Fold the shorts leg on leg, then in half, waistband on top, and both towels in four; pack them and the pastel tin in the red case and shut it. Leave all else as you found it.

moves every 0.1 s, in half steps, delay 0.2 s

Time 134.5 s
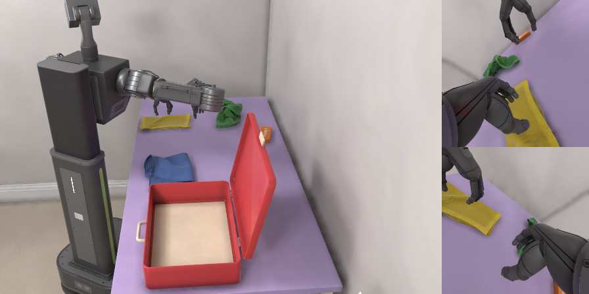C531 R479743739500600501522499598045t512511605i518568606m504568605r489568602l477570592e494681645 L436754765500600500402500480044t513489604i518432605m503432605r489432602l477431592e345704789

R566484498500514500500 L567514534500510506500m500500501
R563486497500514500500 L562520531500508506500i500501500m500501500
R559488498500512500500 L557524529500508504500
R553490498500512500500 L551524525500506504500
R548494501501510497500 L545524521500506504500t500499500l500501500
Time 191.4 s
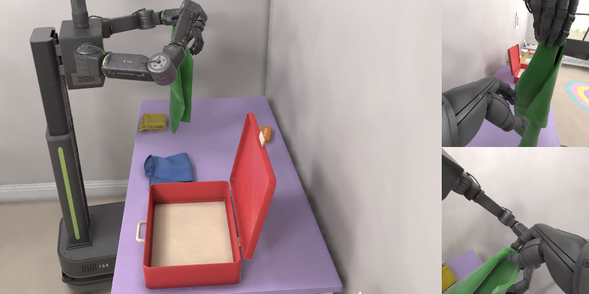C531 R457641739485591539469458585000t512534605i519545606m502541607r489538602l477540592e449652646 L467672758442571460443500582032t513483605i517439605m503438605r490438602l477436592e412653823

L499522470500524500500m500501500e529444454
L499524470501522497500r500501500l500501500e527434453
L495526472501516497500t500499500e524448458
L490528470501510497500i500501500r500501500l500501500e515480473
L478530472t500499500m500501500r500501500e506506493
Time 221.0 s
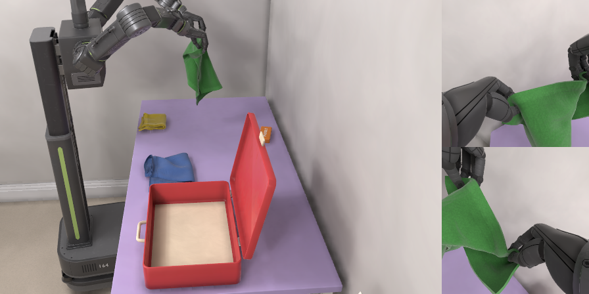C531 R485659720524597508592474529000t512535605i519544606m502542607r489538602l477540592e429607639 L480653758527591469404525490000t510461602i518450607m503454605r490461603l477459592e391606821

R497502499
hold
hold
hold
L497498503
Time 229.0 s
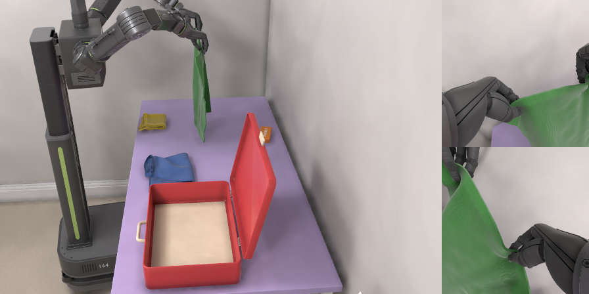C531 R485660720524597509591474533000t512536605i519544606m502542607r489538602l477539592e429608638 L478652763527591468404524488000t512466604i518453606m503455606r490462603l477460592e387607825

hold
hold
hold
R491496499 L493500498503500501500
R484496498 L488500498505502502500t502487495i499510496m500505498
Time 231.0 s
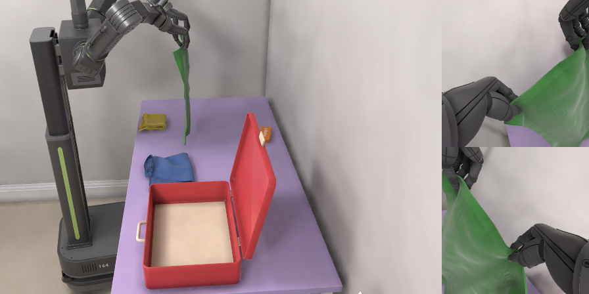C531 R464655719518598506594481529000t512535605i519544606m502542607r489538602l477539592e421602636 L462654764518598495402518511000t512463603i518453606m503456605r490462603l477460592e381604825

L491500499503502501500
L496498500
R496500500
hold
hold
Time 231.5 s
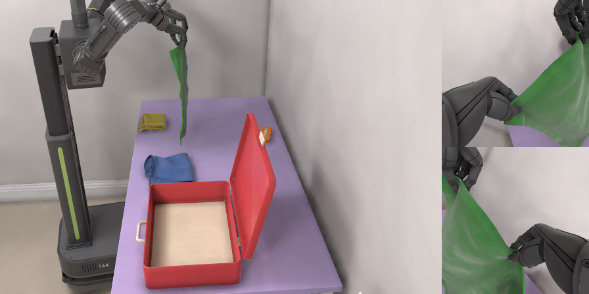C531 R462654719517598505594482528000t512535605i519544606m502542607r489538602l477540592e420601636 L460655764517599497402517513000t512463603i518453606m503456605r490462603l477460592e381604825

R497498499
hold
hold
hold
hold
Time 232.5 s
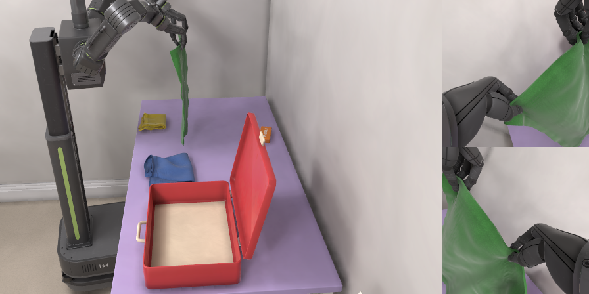C531 R462654719517598505594482528000t512535605i519544606m502542607r489538602l477540592e420601635 L460654764517599497402517513000t512463603i518453606m503456605r490462603l477460592e381604825

hold
hold
hold
hold
hold
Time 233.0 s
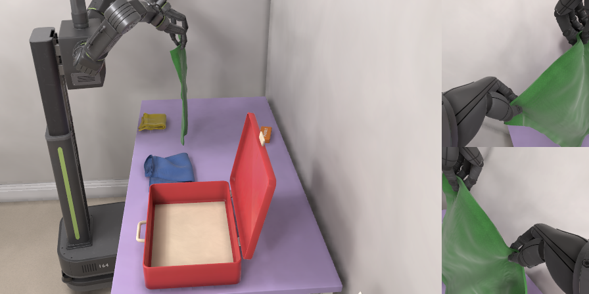C531 R462654719517598505594482528000t512535605i519544606m502542607r489538602l477540592e420601635 L460654764517599497402517513000t512463603i518453606m503456605r490462603l477460592e381604825

hold
hold
hold
hold
hold
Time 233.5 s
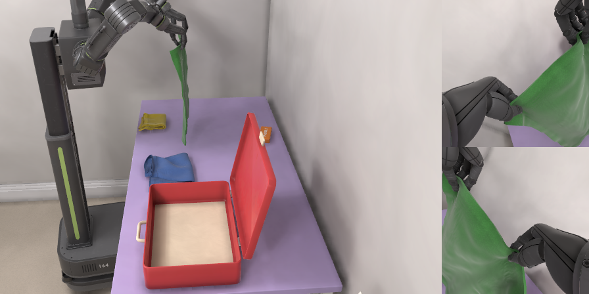C531 R462654719517598505594482528000t512535605i519544606m502542607r489538602l477539592e420601635 L460654764517599497402517513000t512463603i518453606m503456605r490462603l477460592e381604825

hold
hold
hold
hold
hold
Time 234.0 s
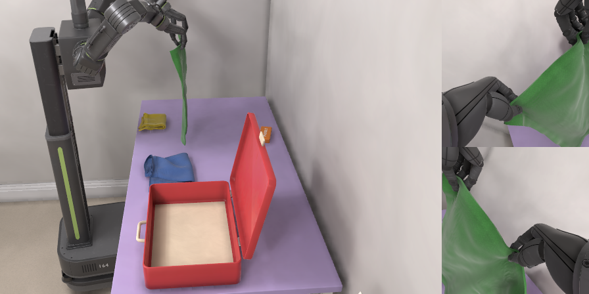C531 R462654719517598505594482528000t512535605i519544606m502542607r489538602l477539592e420601635 L460654764517599497402517513000t512463603i518453606m503456605r490462603l477460592e381604825

hold
hold
hold
hold
hold
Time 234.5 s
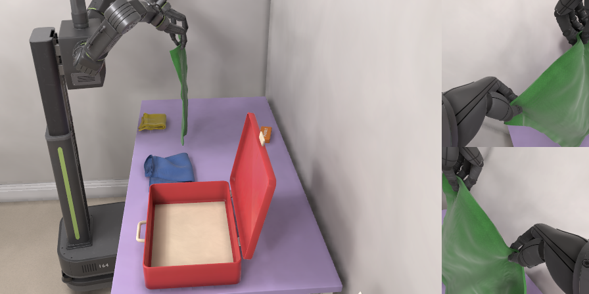C531 R462654719517598505594482528000t512535605i519544606m502542607r489538602l477540592e420601635 L460654764517599497402517513000t512463603i518453606m503456605r490462603l477460592e381604825

hold
hold
hold
hold
hold
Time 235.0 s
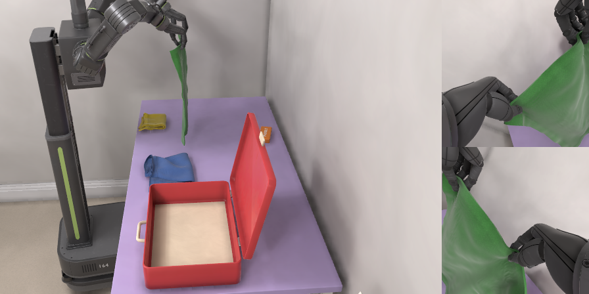C531 R462654719517598505594482528000t512535605i519544606m502542607r489538602l477539592e420601635 L460654764517599497402517513000t512463603i518453606m503456605r490462603l477460592e381604825

hold
R500508500 L500508500
R504518499 L503518501
R508528499 L508528503502500499500
R513534499 L512534504
R515538500 L517538504
R518542502500502500500e520510512 L519542503
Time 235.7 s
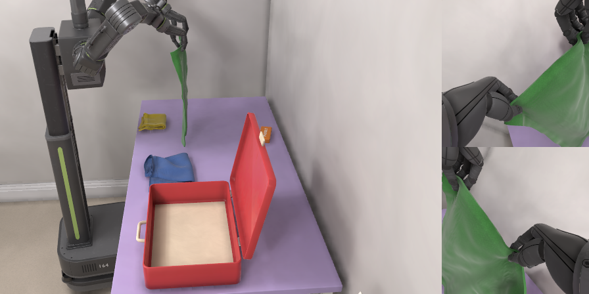C531 R463658719517598505594483528000t512535605i519544606m502542607r489538602l477540592e422603636 L461657764517599498402517513000t512463603i518453606m503456605r490462603l477460592e383605825

R522544500e522512513 L522546502499500498500e528514495
R528546500e525516514 L527546502
R534548499501500497500e530522512 L533548502500500496500
R541550501e534530510 L541550501
R548552501502500495500e543546505 L548552502500500496500
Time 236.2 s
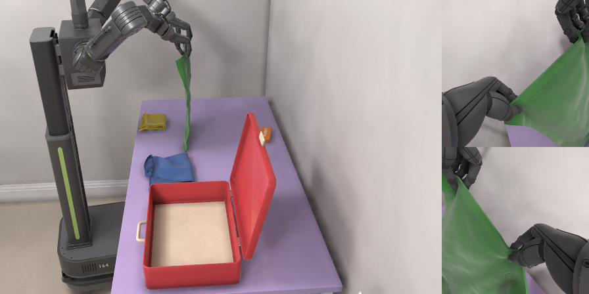C531 R468666719517598505595483528000t512535605i519544606m502542607r489538602l477540592e427606638 L466666765517598498402518513000t512463603i518453606m503456605r490462603l477460592e388608824

R554552500e545554504 L555552502e551552499
R558552501502500495500 L557552503499500496500
R561554502 L562554504498500494500
R563556503502500495500e542558507 L562554504500500494500
R563556501502500495500e540564508 L563556503500500494500
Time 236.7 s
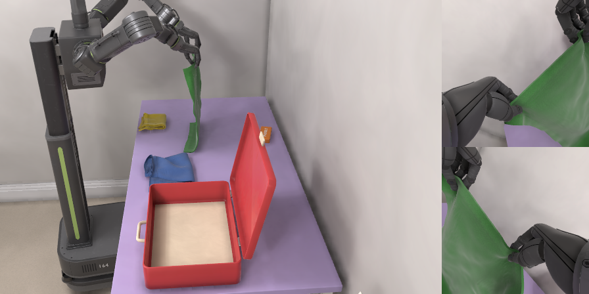C531 R479677719519598506594480527000t512535605i519544606m502542607r489538602l477540592e435615640 L477677765519598498403519513000t512463603i518453606m503456605r490462603l477460592e398616823

R566556500502500493500 L565556502500500494500
R566556500502500493500 L567556501500500494500
R569556501502500493500 L569556505499500492500
R568556503502500493500 L569556505499500492500
R568554503502500493500 L567556506499500492500e546552469
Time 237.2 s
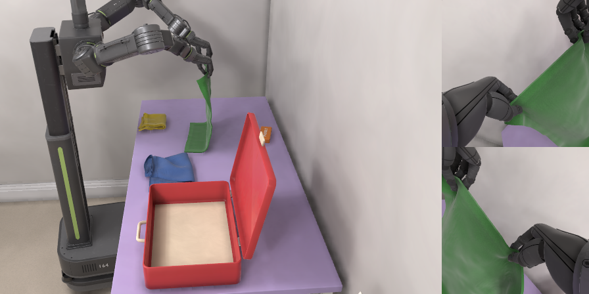C531 R493689720522597507593477527000t512535605i519544606m502542607r489538602l477540592e442626642 L491689766523597497404523513000t512463603i518453606m503456605r490462603l477460592e408626819

R568554503502500493500e527560519 L566554504
R565554502502500493500 L565554502500500494500
R563556501502500495500 L563554503500500494500
R560554500502500495500 L562552504499500492500
R556552501502500495500 L558550505
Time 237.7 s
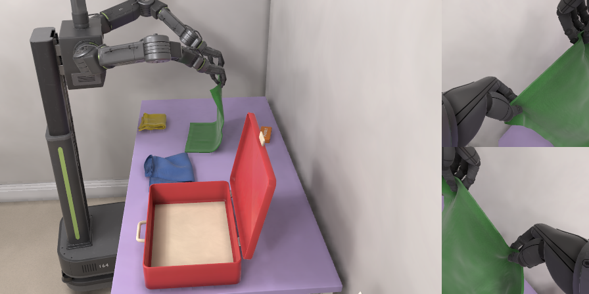C531 R507701721526596507592473527000t512535605i519544606m502542607r489538602l477540592e447636646 L505700767526596497404527513000t512463603i518453606m503456605r490462603l477460592e416636813

R555550502502500493500 L553550505500500494500
R552548501502500493500 L551548504500500494500
R548546502502500493500 L548544502500500494500
R546542501502500495500 L546542501500500494500
R541540501502500495500e511536532 L542538503500498494500
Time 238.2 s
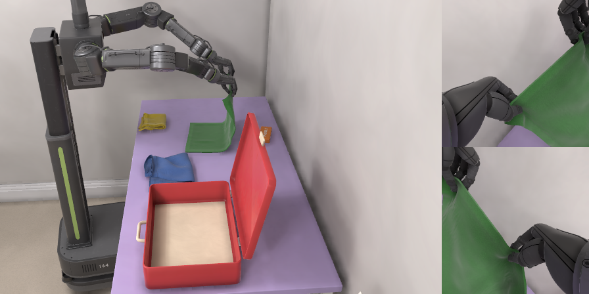C531 R519711721529595508591470527000t512535605i519544606m502542607r489538602l477540592e450646651 L517711767530595496406530513000t512463603i518453606m503456605r490462603l477460592e422647806

R538536502 L538534504500498494500
R533532502502500495500 L534532504e511556461
R529528502 L529528502500500496500e509558464
R526524500 L522526502
R520520501 L518522502
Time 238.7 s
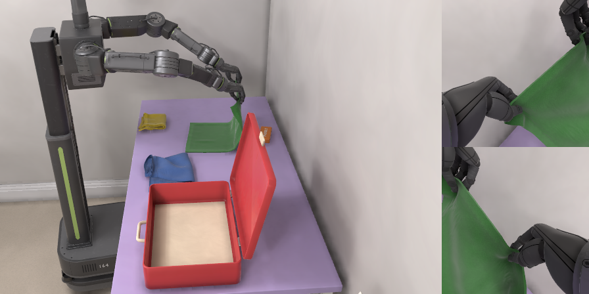C531 R527720721531594510591467527000t512535605i519544606m502542607r489538602l477540592e452652656 L526719768533594496406533512000t512463603i518453606m503456605r490462603l477460592e426657798

R513512499 L510514503
hold
L498500501499500498500
hold
R496498501
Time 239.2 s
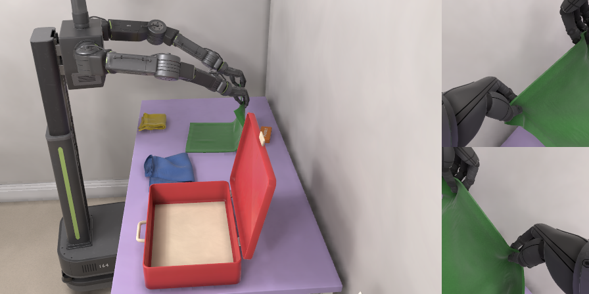C531 R531723721532594510590466527000t512535605i519545606m502542607r489538602l477540592e452655659 L530723768533594496407534513000t512463603i518453606m503456605r490462603l477460592e427661794

hold
hold
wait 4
R490500497499500498500 L485500500
R482500498500500496500 L476502499499500498500
R473502498 L469504497499500496500
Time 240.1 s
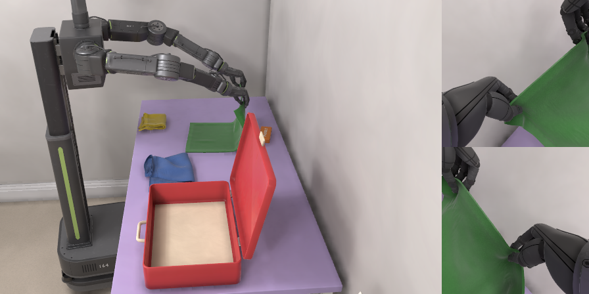C531 R531723721532594510590466526000t512535605i519544606m502542607r489538602l477540592e452655659 L530723768534594496407534513000t512463603i518453606m503456605r490462603l477460592e426662794

R467502498500500496500 L464504495500500494500
R462504496500500496500 L459504495500500494500
R458506497502500495500 L457506494500500494500
R455508496502500493500 L455510494497500493500
R451510496502500493500e493510477 L453512495497500493500
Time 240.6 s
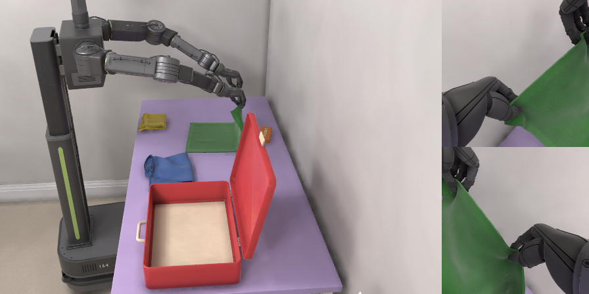C531 R526724721535593510589463526000t512535605i519544606m502542607r489538602l477539592e451657654 L524724767536593496408537512000t512463603i518453606m503456605r490462603l477460592e423665803

R449512496502500493500 L451514496497500493500
R447514497502500493500 L449518496499500492500
R445520498501498491500 L447522497499498492500e472536533
R445524498501498491500 L448526499498498490500e472540528
R444530499500496489500 L447532497498498490500
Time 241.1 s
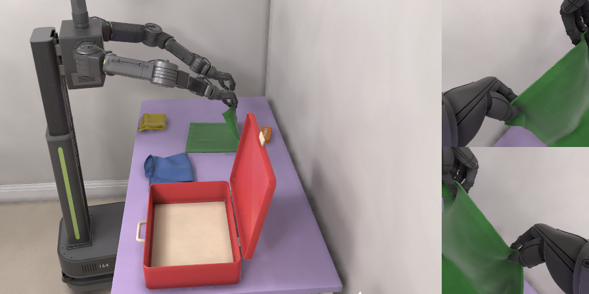C531 R516727720540591511587459526000t512535605i519544606m502542607r489538602l477539592e450660649 L515727766541591495410542512000t512463603i518453606m503456605r490462603l477460592e417671812

R444534499498496490500 L445536498498498490500
R442540499498496490500e493532494 L445542498498498490500
R442544499498496490500 L444544501498498490500
R442548499497496488500 L444548499498498490500
R442550499497496488500 L444548501498498490500
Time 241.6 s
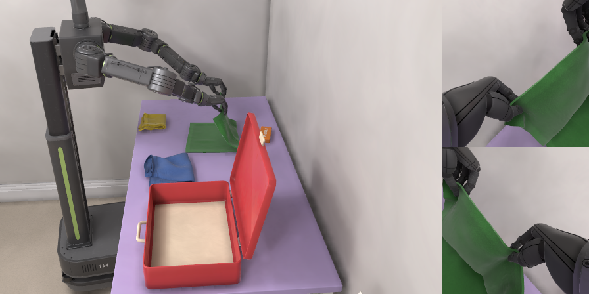C531 R505733720546588512584453528000t512535605i519544606m502542607r489538602l477540592e448666646 L505734766547588495413548510000t512463603i518453606m503456605r490462603l477460592e410681818

R442550499497496488500 L444548499498498490500
R442550499500496489500 L444548499500498489500e462546507
R442550499498498490500 L445548498500500489500e465542503
R442548499498498490500e481556501 L445546498503500490500
R444548499496498491500e475562497 L445546498503502492500
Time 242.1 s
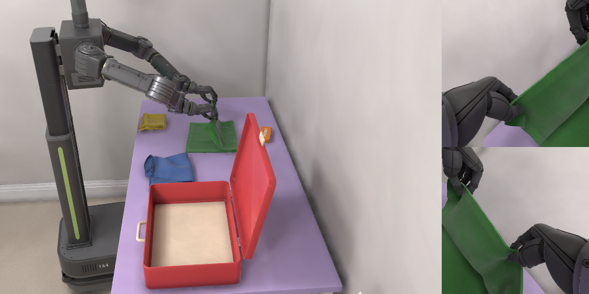C531 R494743720552584512579447531000t512536605i519544606m502542607r489538602l477540592e446676646 L494744766554584495416554508000t512463603i518453606m503456605r490462603l477460592e401691820

R446546500497498493500e469566493 L447544497504502494500
R448544499495498493500e467564492 L450544498504502494500
R450544498e465562494 L452542498504500494500
R452542499495498493500e464560495 L454540499504500494500
R454540499e462558496 L456540498504500494500
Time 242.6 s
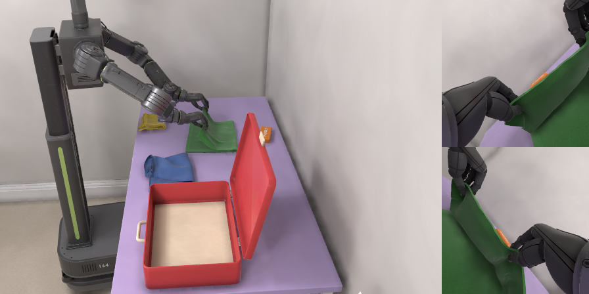C531 R484753720557582510575443533000t512536605i519545606m502542607r489538602l477539592e440688645 L484753766558582496419558510000t512463603i518453606m503456605r490462603l477460592e395698821

R459538499498500494500e462554496 L459538499
R461536500498500494500e460550497 L463536499503502497500
R465534499e462546496 L466532501
R468532500e462542496 L470532499
R471530498e466536496 L472528500
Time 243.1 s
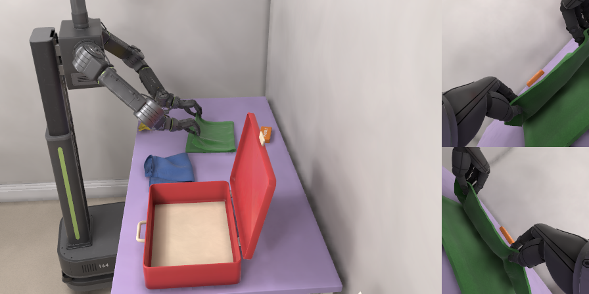C531 R475761720560580508573442535000t512536605i519545606m502542607r489538602l477540592e432699644 L476761765560580498421560512000t512463603i518453606m503456605r490462603l477460592e390702820

R474526500e471530497 L476526499
R478522500e476526499 L478520500
R480518499e478522498 L482518498
R487512499
hold
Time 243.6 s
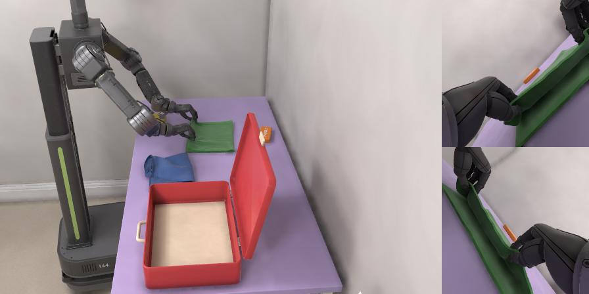C531 R470767720560579508573441535000t512536605i519545606m502542607r489538602l477540592e426705644 L471767765561580498421560513000t512463603i518453606m503456605r490462603l477460592e388705819

hold
hold
hold
L498498501
hold
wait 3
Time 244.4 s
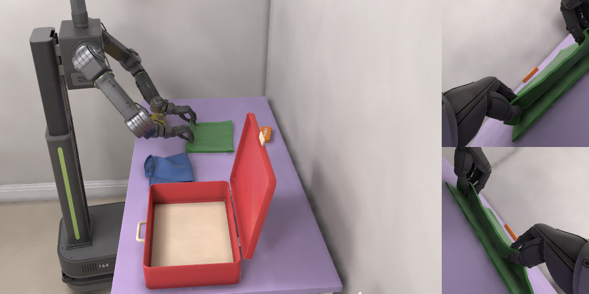C531 R469768720560579508573441535000t512536605i519545606m502542607r489538602l477540592e425706643 L470768765560580498421560513000t512463603i518453606m503456605r490462603l477460592e387705819

hold
Rt505532482m503488493 Lt504473484
Rt504522489i498488494m502494495r500504501l499504501 Lt503481491i499514494m501505497r499496500l499497500
Rt502504497i498499498m501505499r499510501l499509501 Lt501498498i500503498m500497499r499488501l499493500
Rt501492500i499506499m501509499r499512500l501510500 Lt500509501i500496499m500493500r500489500l499488501
Rt501490500i498506499m501509499r500509500l500510500 Lt500511501i499496499m500493500l500491500
Rt501490501i499505500m501506499r501505500l500505499 L500500500t500511501i499496499m500494500r501495499
Rt500496500i499503500m501502499l500504500 Lt500504501i500498500m500498500l501497499
Ri500501500 Lr500498500l501498500
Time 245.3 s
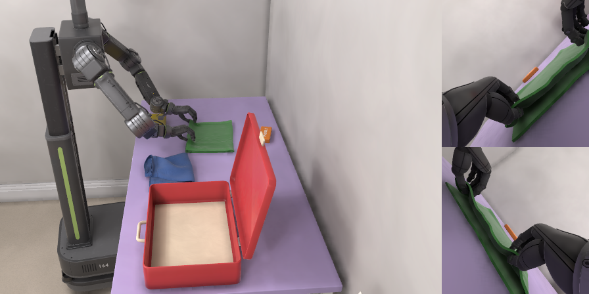C531 R469768720560579508573441535010t513529604i518551605m503551605r489551602l477551592e425706643 L470768765561580498421560513009t513471604i517449605m503449605r489450602l476449592e387705819

Rt500497500i500503500m500503500r500504500l500505500 L498498501t500503500i500496500m500497500r500496500l501495500
R496498500 L496496500
R494496500t500496500i500503500m500504500r500504500l500504500e489506494 L492494501t500502500l500497500
R487492499t500496500i500504500m500504500r500504500l500504500e483508490 L487492499t500504500i500496500m500496500r500496500l500496500
R480490497e480510487 L478490500r500496500l500496500
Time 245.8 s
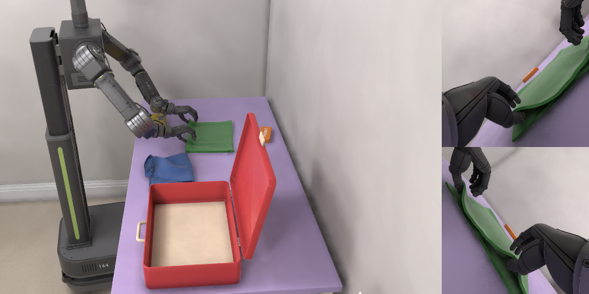C531 R469768720560579508573441535019t513524604i517555605m504555605r489555602l476557592e425706643 L470768766561580498421560513019t512476604i517445605m503445605r490445602l477443592e387705819

R469486497t500497500i500503500m500503500r500503500l500503500e474512482 L469484497t500504500i500497500m500497500r500496500l500496500
R465482499i500502500r500502500e470512479 L465480499i500498500m500498500
R470478499501496504500e478504477 L468474500499502503500
R478476498502494506500r500501500 L474474500498506505500
L486480501
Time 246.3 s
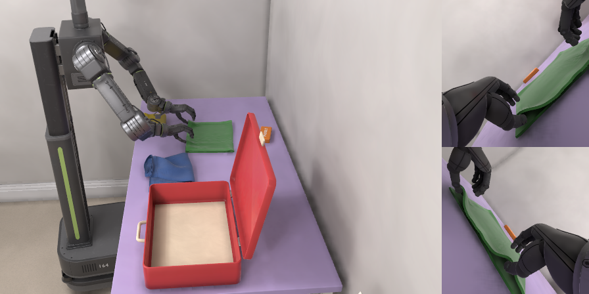C531 R464765719560580508573441535027t513520604i518559605m504559605r489560602l477561592e420709640 L466765765561580498421560513027t512481604i517441605m503441605r490440602l477438592e384704823

L493488498
R497496499 L496494500501502502500
hold
hold
R497498499t500499500m500501500l500501500 L497496499m500499500r500499500l500499500
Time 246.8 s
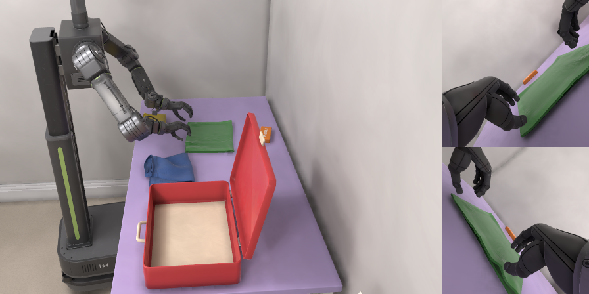C531 R462763719558581511574443537028t512519604i518560605m504560605r489560602l477561592e419708637 L463762765558581496420558514028t512481604i517440605m503440605r490440602l477438592e383701825

R496488500501498504500 L491484499500506504500t500501500i500499500
R493478498504494509500i500501500r500501500 L484470502499512509500l500499500
R490466497505490513500 L478456504497516514500
R490460497506486515500t500499500i500501500m500501500l500501500 L476446505498520516500t500502500i500499500m500499500r500499500l500499500
R495454498505484517500i500501500 L478444504498522518500
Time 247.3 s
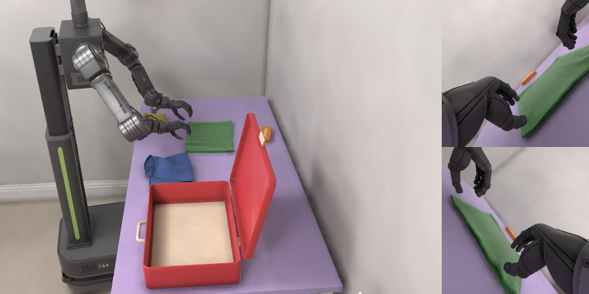C531 R462761719555582512574445537029t512519604i518560605m504560605r489561602l476562592e420706635 L462760766556583494419556517029t512482604i517439605m503439605r490439602l477437592e383698829

R499452498505482519500t500499500i500501500r500501500l500501500 L484444504498524518500i500499500m500499500r500499500l500499500
R502448499504480520500t500499500 L491444504502528516500e510430537
R504446500502478521500t500499500i500501500m500501500l500501500 L495446504505532513500i500499500m500499500r500499500l500499500e515426533
R516444507497476519500 L498444505511536511500
R527442515491474516500t500499500r500501500l501501500e543434489 L500444504513538510500t501501500l500499500
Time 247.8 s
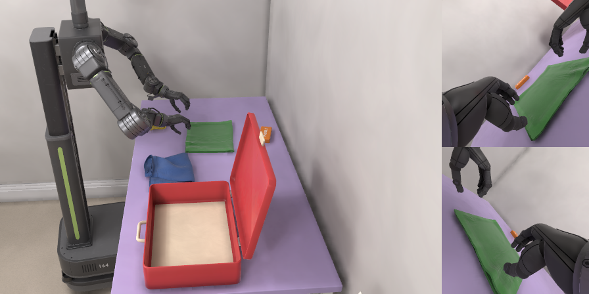C531 R461752719542588521576453545031t512517604i518561605m504561605r489562602l476563592e423697628 L458749766544589486417546531032t512483604i517438605m503438605r490438602l477436592e383685837

R546440525489470515500e556428506 L500442504513540510500
R561438534486468514500t500499500i500501500m500501500l500501500e564422520 L501442504513540510500i500499500m500499500r500499500l500499500
R573438544486468514500e572416534 L501442504513540510500t500501500
R581438552487468516500t500499500r500501500l500501500 L501442504513542512500l500499500
R581440558487468516500 L501444504513542512500
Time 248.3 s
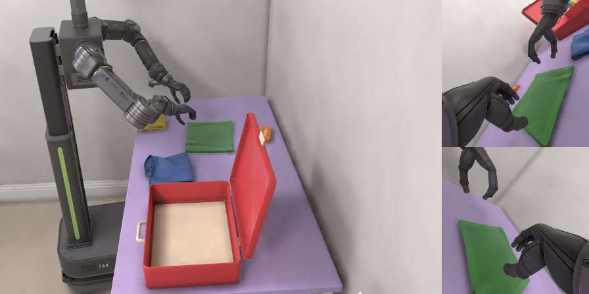C531 R469741724528594521570465562034t512516604i518563605m504563605r489563602l477565592e434683629 L458738767533593483426537556034t513484604i518437605m503437605r490437602l477435592e388667840

R580442561487466516500t501499500i500501500m500501500l500501500 L504446505513542512500t500501500i500499500m500499500r500499500l500499500
R569446561486468514500 L504450505513542512500
R558448561486468514500t500499500r500501500l500501500 L504454505513540512500t500501500l500499500
R546452561485468510500 L501458504513540510500
R540456564484470508500t500499500i500501500m500501500l500501500e534392618 L501460504513538510500t500501500i500499500m500499500r500499500
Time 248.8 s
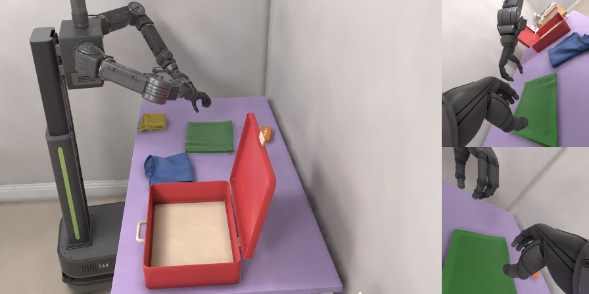C531 R484731735512598516557480580036t513515604i518564605m504564605r489564602l477566592e448662644 L458728767521596483443526578036t513485604i518436605m503436605r490436602l477434592e397644835

R535458566484472504500e523440601 L503466503513538510500
R529462568486474503500t500499500r500501500e515486587 L503470501513536510500l500499500e532452455
R521468569487474505500 L504476500513534510500e528468461
R514476568488472507500t500499500l500501500 L502482499512532508500t500501500e522482468
R511476565490474506500 L504484499512530508500e521490472
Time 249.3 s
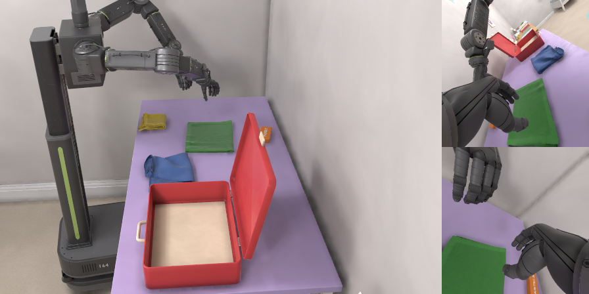C531 R492723748505600507540492591038t513514604i518565605m504565605r489565602l477567592e453650664 L459721768510599487465516592038t513486604i518435605m503435605r490435602l477433592e404631827

R505480562489476504500i500501500m500501500 L502488499509528507500e520502479
R504482559491480504500 L504490499509524505500e519504482
R504486552493482503500 L502494499507522506500i500499500m500499500r500499500e518508484
R502488544493484503500 L501496497506520504500
R499492537494486502500 L501496497506516504500e513512490
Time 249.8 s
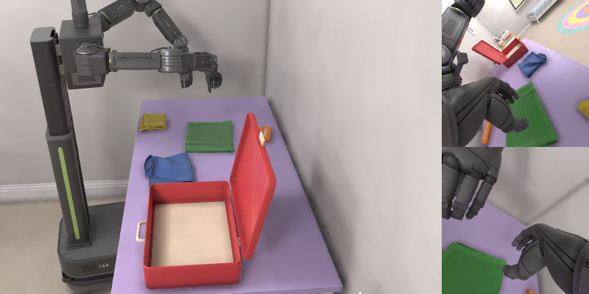C531 R494719761500600499524501597039t512514604i518565605m504566605r489565602l477567592e453655679 L460718768503600493484507598039t513487604i518435605m503435605r490435602l477433592e407629823

R499494524
L499498498
hold
hold
hold
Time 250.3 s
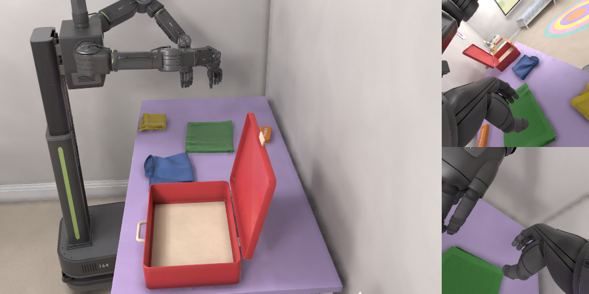C531 R495718767499600496517504599039t512514604i518565605m504566605r489565602l477567592e452657686 L460718769500600496492504600040t513487604i518434605m503434605r490434602l477433592e408630822

hold
hold
R497498497
L499500496
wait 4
B503500500
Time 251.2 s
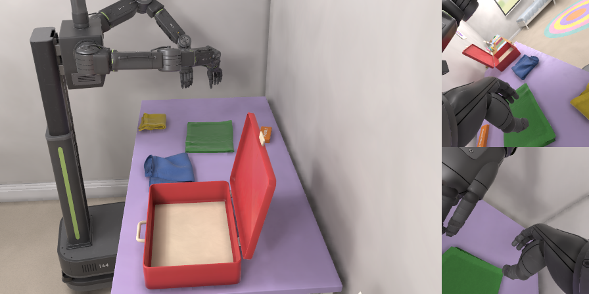C531 R495718767499600496517504599039t512514604i518565605m504566605r489565602l477567592e452657686 L460718768500600496492504600040t513487604i518434605m503434605r490434602l477433592e409631821

B513500500
B525500500
B532500500
B532500500
B526500500
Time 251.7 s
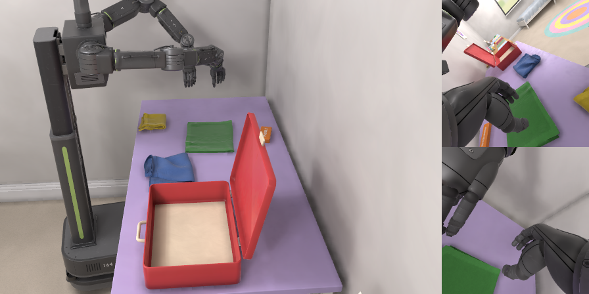C531 R503718769499600496517504598039t512514604i518565605m504566605r489565602l477567592e460658688 L469718770501600496492504600040t513487604i518434605m503434605r490434602l477433592e417631823

B514500500
R484488493
hold
hold
hold
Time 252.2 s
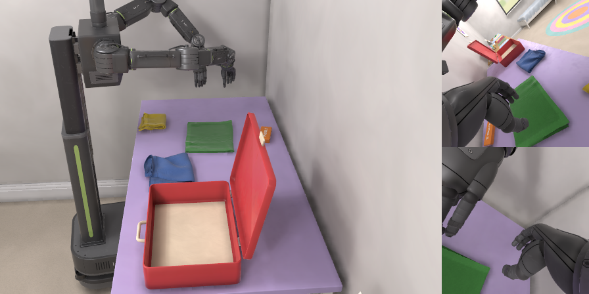C531 R510717771500600496517504599039t512514604i518565605m504566605r489565602l477567592e467657689 L475718772501600496492504600040t513487604i518434605m503434605r490434602l477433592e423630825

hold
hold
hold
hold
hold
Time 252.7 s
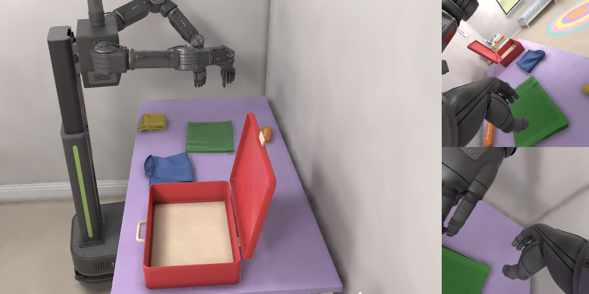C531 R511718771499600496517504599039t512514604i518565605m504566605r489565602l477567592e467657689 L476718772500600496492504600040t513487604i518434605m503434605r490434602l477433592e424631825

hold
hold
R499502498 L499502498
R497508497e500514504 L497508499e502514499
R497520497e500528504 L497522497e502528499
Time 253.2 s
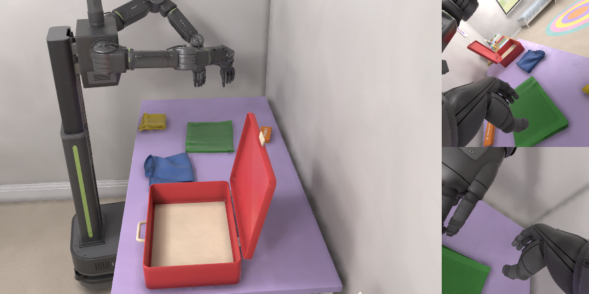C531 R510718771499600496517504599039t512514604i518565605m504566605r489565602l477567592e467657689 L476718772500600496492504600040t513487604i518434605m503434605r490434602l477433592e424631825

R497538497e500544504 L497538499e502544499
R497554499e498558505 L499554498e504558499
R497568499e498568507 L499568498e506568498
R497566499e498568505 L499566498e506566498
R497560497e500562504 L497560499e504562499
